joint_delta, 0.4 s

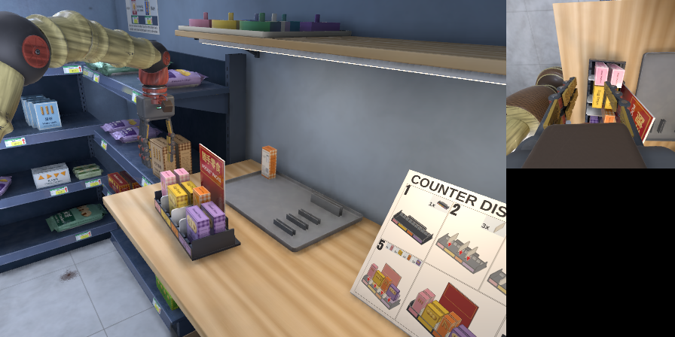R joints -31 14 20 68 1 79 -54, 559 332 186, -3 0 -100, 100 -9 -3, 59. Torso joints 42. Base. Camera 102 -551 565, 63 67 -39, 73 -68 2

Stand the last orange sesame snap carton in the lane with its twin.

R469432528563435414864506 B500500500
